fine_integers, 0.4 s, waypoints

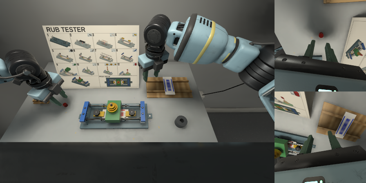R 520 -61 122, 0 0 -100, 48 -88 0, 47. L 428 344 66, -1 -1 -100, 97 -26 0, 32. Base. Head 0 56. Camera 168 0 517, 56 0 -83, 0 -100 0
51966,-6134,12184,30436,7762,66,4672,42839,34446,6568,24936,19087,-124,3242,0,0,0,9,9757

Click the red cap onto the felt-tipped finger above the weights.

51969,-6151,12205,30435,7758,68,4672,43214,35707,5129,24894,19177,-53,3242,-6,10,0,-4,9753
